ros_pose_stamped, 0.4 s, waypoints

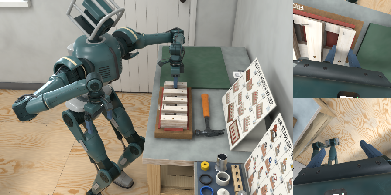R 344 -338 1042, 0 0 -100, 0 -100 0, 110. L 370 235 952, 1 0 -100, -49 87 0, 37. Base. Camera 1142 -1074 1899, -49 66 -56, 81 58 -3
right_pose: {position: {x: 0.3437, y: -0.3383, z: 1.0423}, orientation: {x: -1.000, y: 0.000, z: 0.000, w: 0.000}}
right_gripper: {position: 0.1100}
left_pose: {position: {x: 0.3696, y: 0.2348, z: 0.9522}, orientation: {x: -0.256, y: 0.967, z: 0.001, w: 0.006}}
left_gripper: {position: 0.0369}
base: {forward: 0.0000, left: 0.0000, turn_left: 0.000}

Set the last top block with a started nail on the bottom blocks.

right_pose: {position: {x: 0.3437, y: -0.3384, z: 1.0421}, orientation: {x: -1.000, y: 0.000, z: 0.000, w: 0.000}}
left_pose: {position: {x: 0.3705, y: 0.2353, z: 0.9522}, orientation: {x: -0.256, y: 0.967, z: 0.001, w: 0.006}}
left_gripper: {position: 0.0489}
base: {forward: -0.0001, left: 0.0000, turn_left: 0.000}
